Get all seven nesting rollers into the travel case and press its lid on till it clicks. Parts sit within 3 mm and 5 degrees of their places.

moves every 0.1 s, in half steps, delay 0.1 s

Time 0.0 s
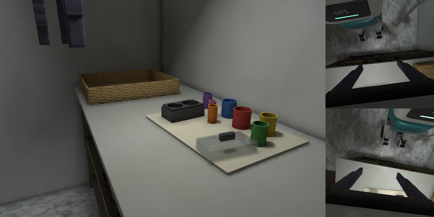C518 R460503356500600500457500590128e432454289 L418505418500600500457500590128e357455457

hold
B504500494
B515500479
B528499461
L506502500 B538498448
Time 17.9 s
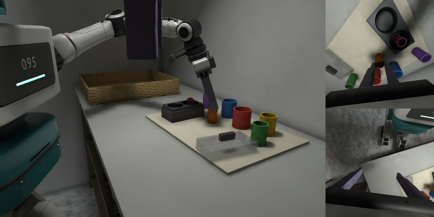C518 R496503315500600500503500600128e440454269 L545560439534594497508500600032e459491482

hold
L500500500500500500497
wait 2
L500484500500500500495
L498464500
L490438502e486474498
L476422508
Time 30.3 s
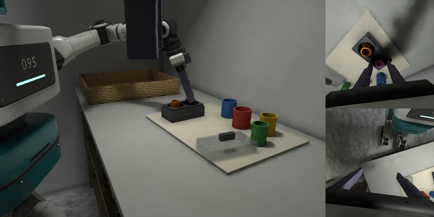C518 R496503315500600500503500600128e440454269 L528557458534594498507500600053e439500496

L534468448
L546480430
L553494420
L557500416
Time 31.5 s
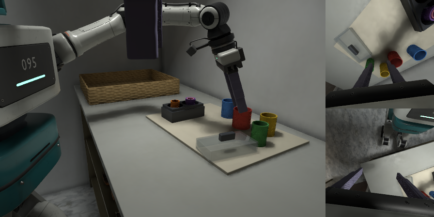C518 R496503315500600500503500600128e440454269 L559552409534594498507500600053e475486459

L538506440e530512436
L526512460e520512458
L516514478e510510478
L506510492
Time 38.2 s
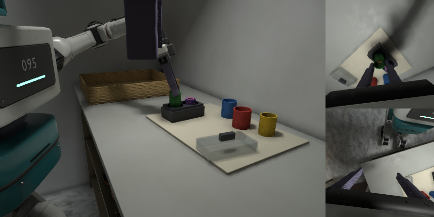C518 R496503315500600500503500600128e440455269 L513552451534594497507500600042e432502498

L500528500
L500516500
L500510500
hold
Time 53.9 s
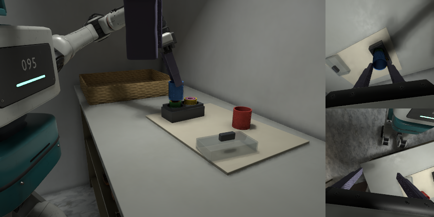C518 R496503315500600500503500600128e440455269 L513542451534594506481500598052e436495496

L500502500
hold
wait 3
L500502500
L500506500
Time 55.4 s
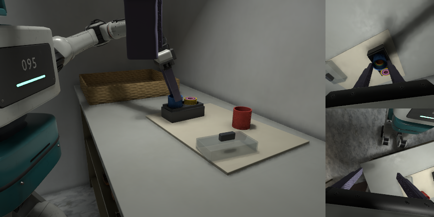C518 R496503315500600500503500600128e440455269 L513556451534594507481500598052e436500497

L500516500
L500510500
hold
hold
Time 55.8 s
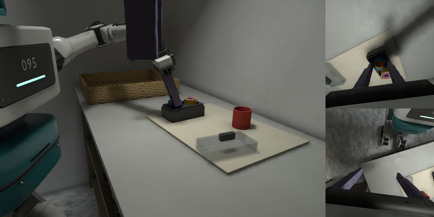C518 R496503315500600500503500600128e440455269 L513559451534594506481500598052e435501497

hold
L500498500500500500516
hold
L500500500
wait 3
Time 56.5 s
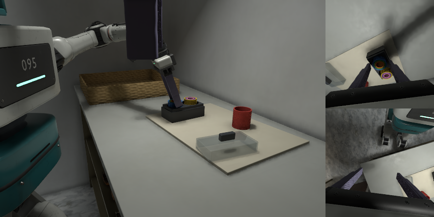C518 R496503315500600500503500600128e440455269 L513559451534594506481500598068e435501497

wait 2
L500480500
L506464498
L538464484e532460480
L572474472e562446462
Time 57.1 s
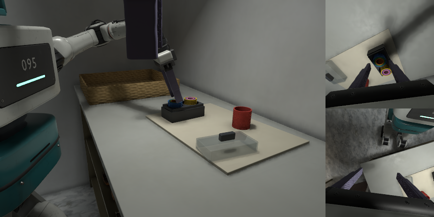C518 R496503315500600500503500600128e440454269 L516554449534594506481500598068e438497495

L594486465e578450450
L602496461e584462443
L604500461e582474439
L604500461e580486435
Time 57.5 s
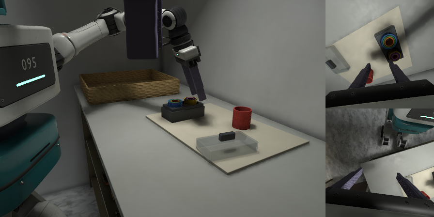C518 R496503315500600500503500600128e440454269 L535552442533594507481500598068e451489486

L604500461e576492428
L602502461e572498424
L594504465
L580506471
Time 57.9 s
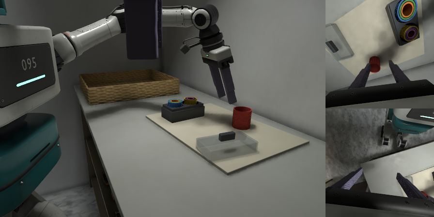C518 R496503315500600500503500600128e440454269 L556552433533594506481500598068e468487470

L554512480
L530516490
L514512498
hold
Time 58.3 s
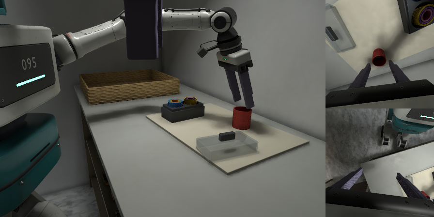C518 R496503315500600500503500600128e440454269 L567554429533594507481500598068e477490459

L502500500
hold
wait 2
L500512500
L500522500
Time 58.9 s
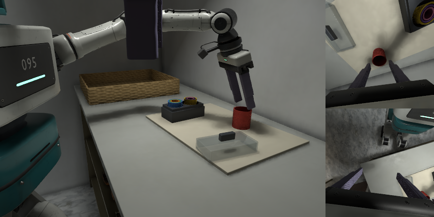C518 R496503315500600500503500600128e440454269 L567555429534594506481500598068e477491459

L500528500
L500526500
L500516500
hold
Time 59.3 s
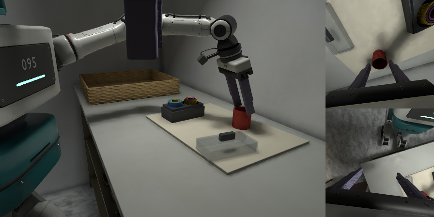C518 R496503315500600500503500600128e440454269 L567560429534594506481500598068e478493459

hold
L498500500500500500487
hold
hold
hold
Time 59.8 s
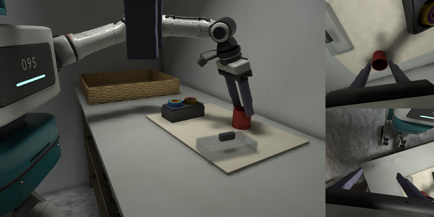C518 R496503315500600500503500600128e440454269 L567561429534594506481500598060e478493460

hold
hold
L500482500500500500495
L498460502e494478496
L488434508e484466504
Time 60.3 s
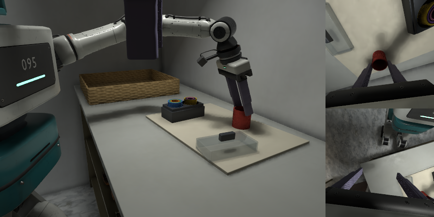C518 R496503315500600500503500600128e440454269 L567559429534594507481500598057e478493460

L474420520e474464518
L450430538e456468544
L430450550
L418472559
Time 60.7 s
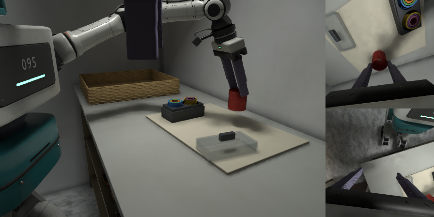C518 R496503315500600500503500600128e440454269 L561544433534594507481500598057e472485464

L414488563
L412498563
L414502561e424518566
L422504556e430520554
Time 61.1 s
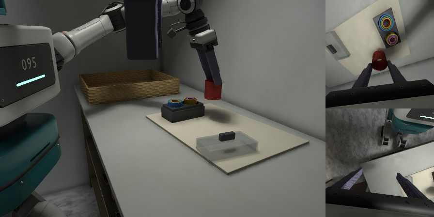C518 R496503315500600500503500600128e440454269 L543540447535594506481500598057e456486482

L434508548
L454512534
L472514522
L486510510
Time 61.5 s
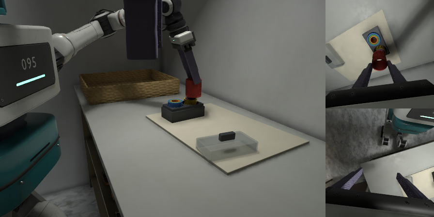C518 R496503315500600500503500600128e440454269 L529541457534594506481500598057e443492492

hold
hold
hold
hold
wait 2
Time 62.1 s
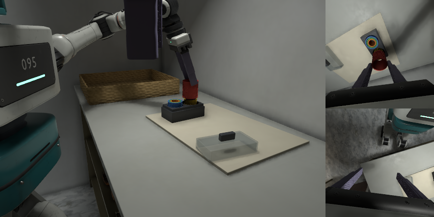C518 R496503315500600500503500600128e440454269 L527543459534594506481500598057e442493493

L502502500
L504506502
L502512502
L500520500
L500532498
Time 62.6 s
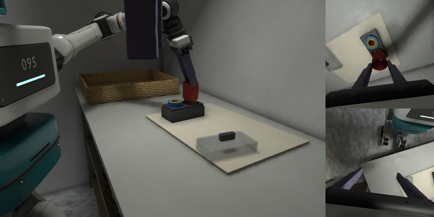C518 R496503315500600500503500600128e440454269 L528544459534594507481500598057e442493493

L500542500
L500548500
L500546500
L500538500
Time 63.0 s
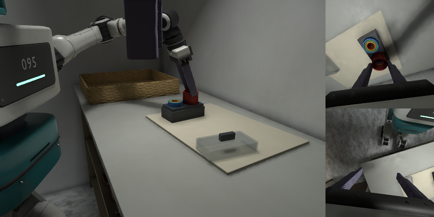C518 R496503315500600500503500600128e440454269 L528554459534594507481500598057e442496494

L500528500
L500518500
L500510500e498496500
hold
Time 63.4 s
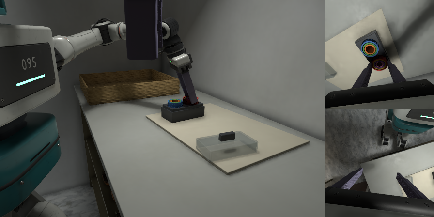C518 R496503315500600500503500600128e440454269 L528559459534594507481500598057e442499495

L500500498
hold
hold
L500500500500500500511
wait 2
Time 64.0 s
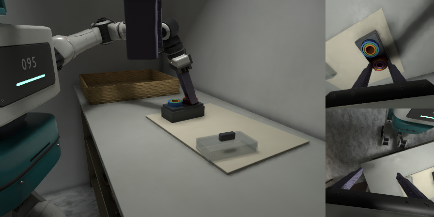C518 R496503315500600500503500600128e440454269 L528560459534594506481500598057e442498494

hold
hold
hold
L500484500500500500468
L500468496500500502500
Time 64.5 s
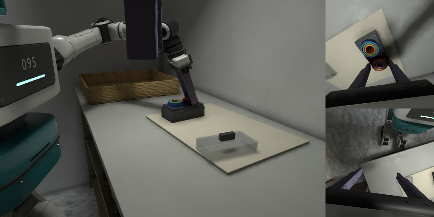C518 R496503315500600500503500600128e440454269 L528560459534594506481500598068e442498494

L506464468498498506500
L512470440498496510500
L517482418498496512500e564456450
L519496406496496514500e568456440
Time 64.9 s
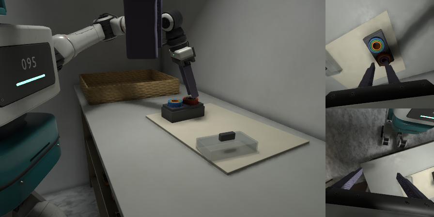C518 R496503315500600500503500600128e440454269 L529553452530595506480500598036e447493490

L519500402496496514500
L519502400496496512500
L521502400496494512500
L521500402496494512500
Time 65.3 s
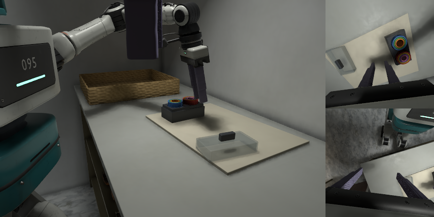C518 R496503315500600500503500600128e440454269 L532552431519598505477500597036e462485476

L521500402496496512500e557490420
L519500402496496512500e553494416
L519500402496496512500e549502412
L521502404494496512500e543508412
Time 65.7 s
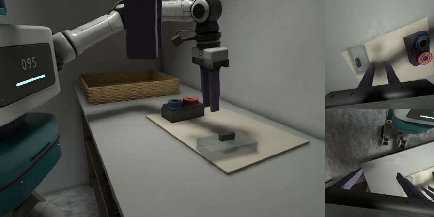C518 R496503315500600500503500600128e440454269 L537552407508600503472499596036e477484453

L519506416494496510500
L514510432496498508500
L508518460
L504522484
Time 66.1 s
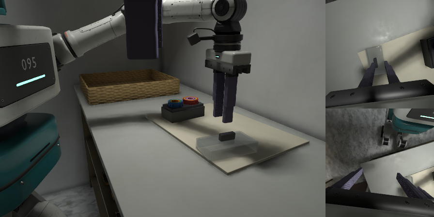C518 R496503315500600500503500600128e440454269 L540553391500600500470500595036e483486440

L502514498
hold
L500500500
hold
hold
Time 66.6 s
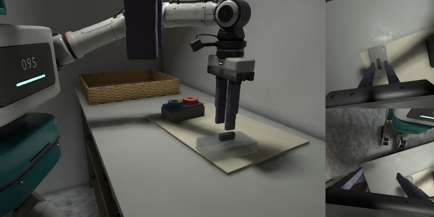C518 R496503315500600500503500600128e440454269 L540557389501600500470500595036e484488438

hold
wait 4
L508500498500496502500
L514502498500494502500
L510512498
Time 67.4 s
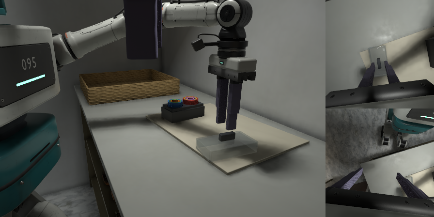C518 R496503315500600500503500600128e440454269 L541556389500600500468500595036e484488438

L504524498
L502532500
L502536500
L500530500
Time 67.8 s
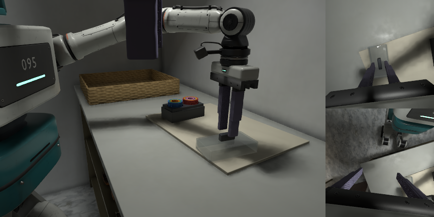C518 R496503315500600500503500600128e440454269 L542562388500600500468500595036e485491436

L500520500
Le498496500
hold
hold
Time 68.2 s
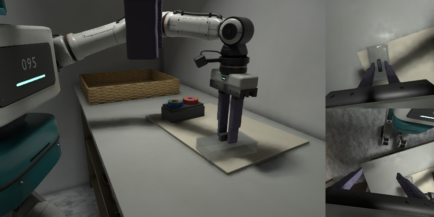C518 R496503315500600500503500600128e440454269 L542565388500600500468500595036e485493437

hold
L500500500500500500464
hold
hold
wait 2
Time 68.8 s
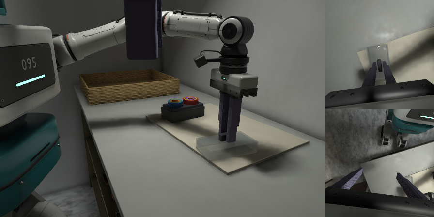C518 R496503315500600500503500600128e440454269 L542565388500600500468500595013e485492437

hold
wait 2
L500482500500498500500
L500462502
L496438512500496500500
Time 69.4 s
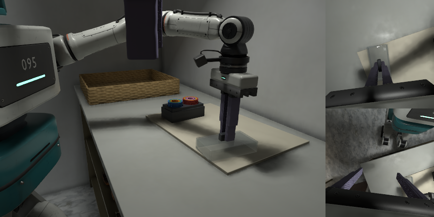C518 R496503315500600500503500600128e440454269 L542564388500600500467500594013e485492437

L488424528500494500500
L480428554500494500500e472460546
L472446578500494500500e466466566
L467470592500494502500e459480580
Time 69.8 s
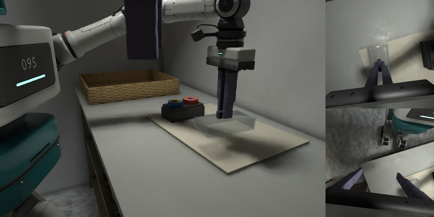C518 R496503315500600500503500600128e440454269 L540550395500600500464500593013e481485442

L463486596500494502500
L463496598500494502500
L463498598500494500500
L463500598502494500500e450504572
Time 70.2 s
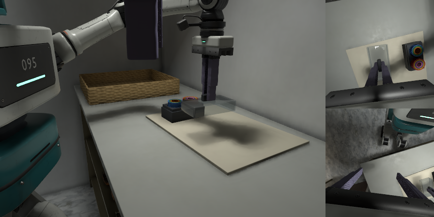C518 R496503315500600500503500600128e440454269 L532545418500600499459501591013e470483465

L463500598502494502500e448506566
L463500598500494502500e448512562
L465500596500492502500e448516556
L469502586e454518546
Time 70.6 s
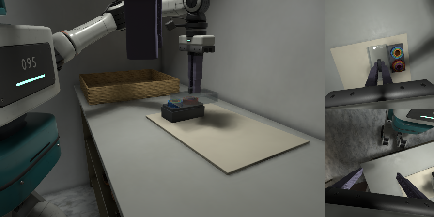C518 R496503315500600500503500600128e440454269 L525545437500600499455501589013e461485476

L474504572502496500500e462518538
L482510550502496500500e472514526
L490512530
L496508514
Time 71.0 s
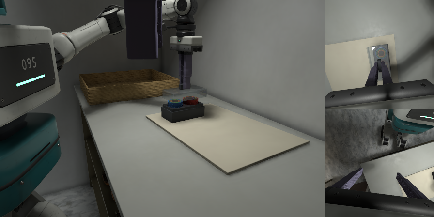C518 R496503315500600500503500600128e440454269 L520547454500600500452500588013e452489486

hold
hold
hold
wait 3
L498508498
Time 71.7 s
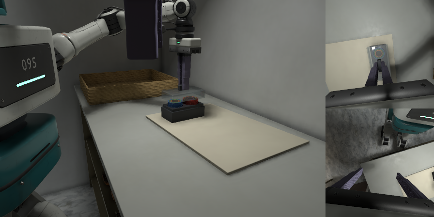C518 R496503315500600500503500600128e440454269 L519548455500600500452500588013e452489486

L498516498
L500522500
L500524500
L500522500
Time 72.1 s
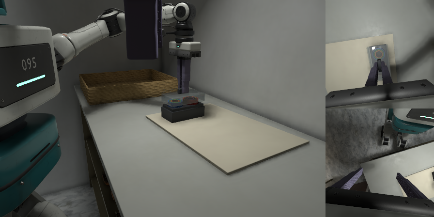C518 R496503315500600500503500600128e440454269 L519551454500600500452500588013e452490487

L500518500
hold
hold
hold
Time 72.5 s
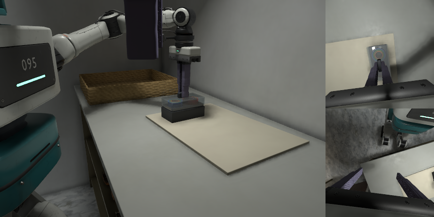C518 R496503315500600500503500600128e440454269 L519554454500600500452500588013e452492487

L500506500
L500516500
L500520500
L500522500
L500528500
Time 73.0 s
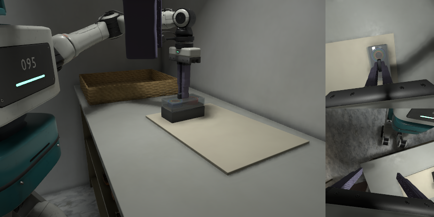C518 R496503315500600500503500600128e440454269 L519555454500600500452500588013e452492487

L500530502
L500530500
hold
hold
L498518500
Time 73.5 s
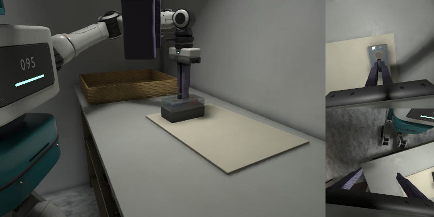C518 R496503315500600500503500600128e440454269 L519555454501600500452500588013e452493487

L498506500
L500498500
L500492500
L500490500
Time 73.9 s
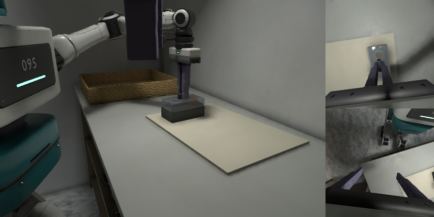C518 R496503315500600500503500600128e440455269 L519555454500600500452500588013e452493487

L500490500
hold
hold
hold
L500504500e498496500
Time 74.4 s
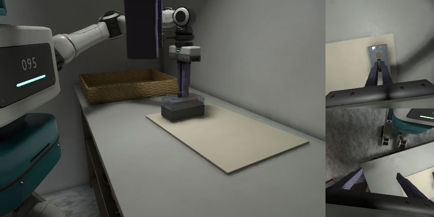C518 R496503315500600500503500600128e440454269 L519554454500600500452500588013e452492487

L500506500e498496500
L500504500e500498500
L500504500
hold
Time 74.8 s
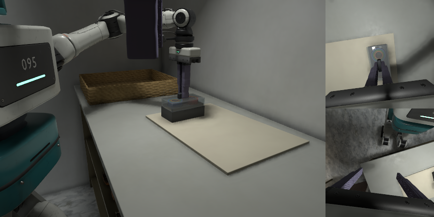C518 R496503315500600500503500600128e440454269 L519555455500600500452500588013e452492487

hold
L500500500500500500527
hold
hold
